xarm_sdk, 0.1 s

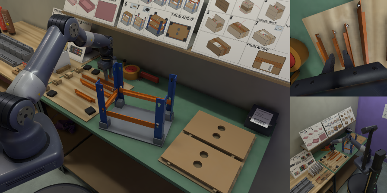R 559 353 64, 0 0 -100, -93 -37 0, 26. Base. Camera 120 -721 817, 43 66 -62, 85 -53 2
arm.set_servo_cartesian([559.4, 352.8, 64.1, 180.0, 0.1, -68.1])
arm.set_gripper_position(203)
base.move(0.0, 0.0, 0.0)

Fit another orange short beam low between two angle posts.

arm.set_servo_cartesian([559.6, 353.2, 40.6, 180.0, 0.1, -67.9])
base.move(0.1, -0.1, 0.0)
